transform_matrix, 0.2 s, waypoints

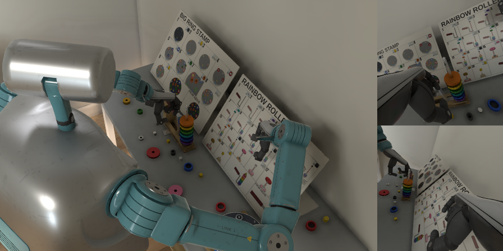R 519 -230 1001, -17 26 -95, 82 57 0, 32, tips 16 14 109, 15 80 109, 7 44 74. L 492 94 926, -1 -31 -95, -100 4 0, 16, tips 17 -24 107, 17 -68 108, 6 -43 74. Base. Camera -254 -628 1975, 53 45 -72, 66 -75 1
right matrix: -0.541 0.823 -0.173 0.519 0.782 0.568 0.256 -0.230 0.309 0.003 -0.951 1.001; gripper: 0.032; thumb: 0.016 0.014 0.109; index: 0.015 0.080 0.109; middle: 0.007 0.044 0.074
left matrix: -0.037 -0.999 -0.015 0.492 -0.950 0.040 -0.309 0.094 0.309 0.003 -0.951 0.926; gripper: 0.016; thumb: 0.017 -0.024 0.107; index: 0.017 -0.068 0.108; middle: 0.006 -0.043 0.074
base: 0.000 0.000 0.000

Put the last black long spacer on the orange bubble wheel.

right matrix: -0.541 0.823 -0.173 0.519 0.782 0.568 0.256 -0.230 0.309 0.003 -0.951 1.002; thumb: 0.016 0.014 0.108; index: 0.016 0.080 0.109
left matrix: 0.104 -0.994 0.031 0.475 -0.945 -0.108 -0.308 0.092 0.309 0.003 -0.951 0.913; gripper: 0.015; thumb: 0.017 -0.026 0.106; index: 0.017 -0.066 0.108
